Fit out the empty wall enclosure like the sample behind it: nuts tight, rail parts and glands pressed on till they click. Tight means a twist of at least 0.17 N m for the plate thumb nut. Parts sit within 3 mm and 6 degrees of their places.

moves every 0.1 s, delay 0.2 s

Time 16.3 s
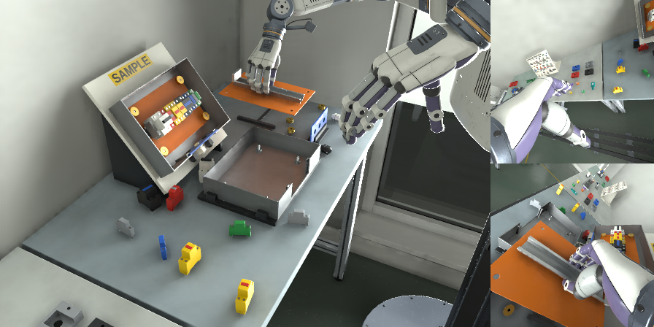C536 R517660564499600500460500408024t515527623i522567625m504566625r488568621l472565610e602594605 L547580383500600500600500503096t515512623i521394624m504394625r487393622l472396602e637552335

R500498468500481500500
R499498468500480500500
R497498469500481500500e473502485
R495499469500481500500t500526491i499484495m500495499e470500482
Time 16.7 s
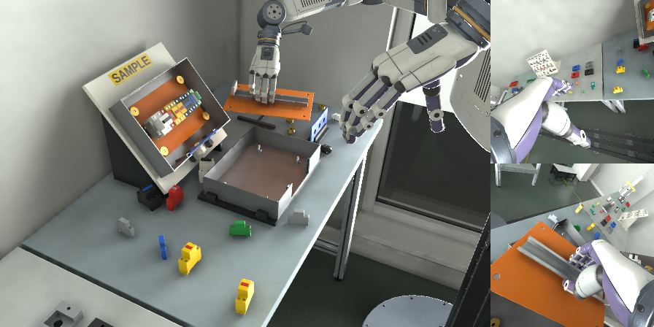C536 R518660549499600500491500400024t515527623i522567625m504566625r488568621l472565610e590597600 L547580383500600500600500503096t515512623i521394624m504394625r487393622l472396602e637552336

R494499468500480500500
R494500468500480500500
R495503469500481500500
R495507471500481500500
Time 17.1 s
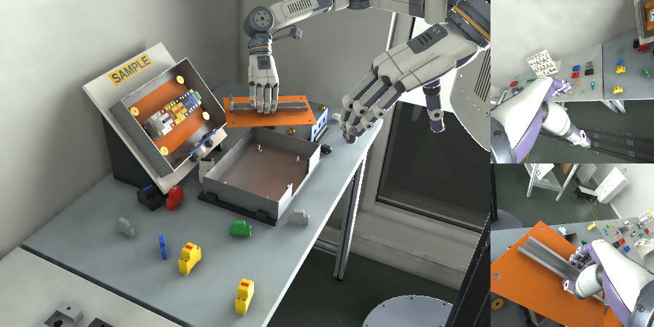C536 R515660536500600500520500402024t515527623i522567625m504566625r488568622l472565610e577598592 L547580383500600500600500503096t515512623i521394624m504394625r487393622l472396602e637552336

R495512474500481501500
R496518477500481501500
R497524482500480500500
R498527488500480500500e481511473
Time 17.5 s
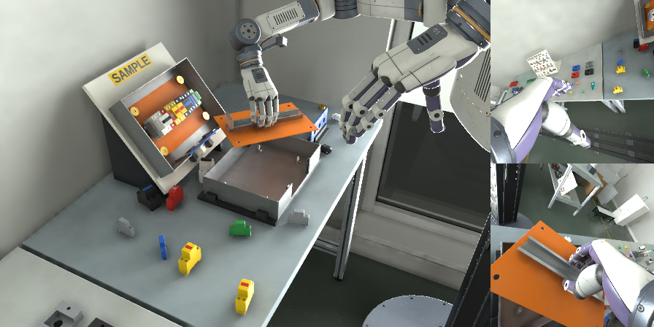C536 R513664524499600500547500412024t515527623i522567625m504566625r488568622l472565610e567602581 L547580383500600500600500503096t515512623i521394624m504394625r487393622l472396602e637552336

R499528493500481500500e484510475
R500529497501481501500
R501530499500481501500
R500529500500481500500
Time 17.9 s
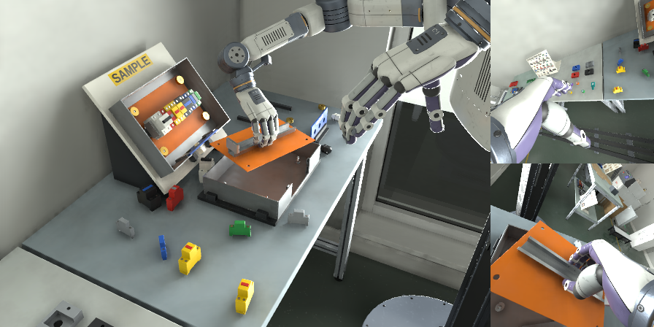C536 R512675520500600499568500426025t515527623i522567625m504566625r488568622l472565610e561606572 L547580383500600500600500503096t515512623i521394624m504394625r487393622l472396602e637552335

R500529500500484500500
R500526500500488500500t501525491r501494498
R501517500501493500500
hold
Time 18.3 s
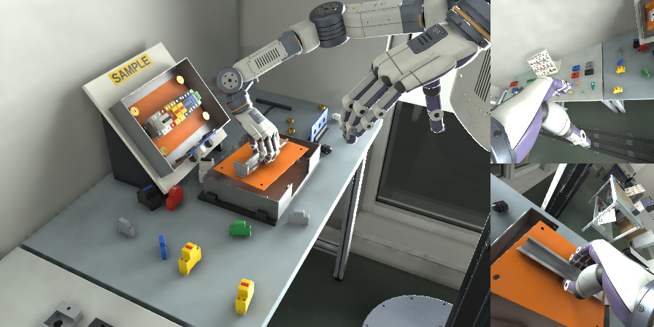C536 R512688520500600499585500447025t515527623i522567625m504566625r488568622l472565610e557613562 L547580383500600500600500503096t515512623i521394624m504394625r487393622l472396602e637552335

hold
R501498500500500501500
R500498500
hold
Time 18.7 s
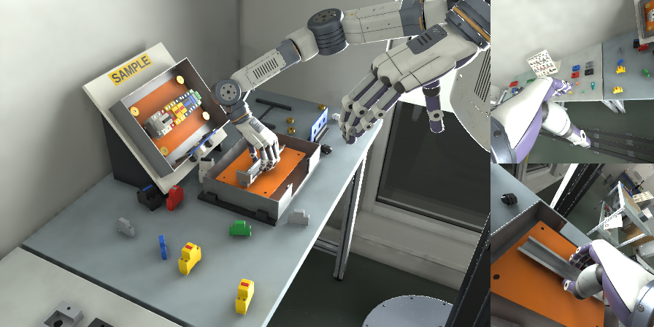C536 R512693520500600500588500452025t515527623i522566625m504566625r488568621l472565610e556615559 L547580383500600500600500503096t515512623i521394624m504394625r487393622l472396602e637552335

R500500499501498499500
R500502498502497498500
R500502498
hold
